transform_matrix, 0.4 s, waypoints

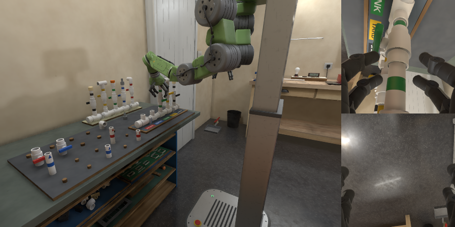R 262 -543 248, 0 0 -100, 99 -16 0, 126, tips 18 -74 147, 18 74 147, -18 74 147, -18 -74 147. L 514 -42 182, 11 -48 -87, 97 26 -2, 52, tips 18 35 146, 18 -33 146, -18 -30 146, -18 30 146. Base. Camera -163 874 417, 52 -79 -31, -84 -54 -2
right matrix: 0.163 0.987 -0.001 0.262 0.987 -0.163 -0.005 -0.543 -0.005 -0.001 -1.000 0.248; gripper: 0.126; thumb: 0.018 -0.074 0.147; index: 0.018 0.074 0.147; middle: -0.018 0.074 0.147; ring: -0.018 -0.074 0.147
left matrix: -0.236 0.965 0.115 0.514 0.836 0.262 -0.483 -0.042 -0.496 -0.018 -0.868 0.182; gripper: 0.052; thumb: 0.018 0.035 0.146; index: 0.018 -0.033 0.146; middle: -0.018 -0.030 0.146; ring: -0.018 0.030 0.146
base: 0.000 0.000 0.000

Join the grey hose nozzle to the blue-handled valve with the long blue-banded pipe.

right matrix: 0.163 0.987 -0.001 0.262 0.987 -0.163 -0.005 -0.543 -0.005 0.000 -1.000 0.248
left matrix: -0.236 0.965 0.115 0.513 0.835 0.262 -0.484 -0.041 -0.497 -0.018 -0.868 0.185; gripper: 0.048; thumb: 0.018 0.032 0.146; index: 0.018 -0.032 0.146; middle: -0.018 -0.031 0.146
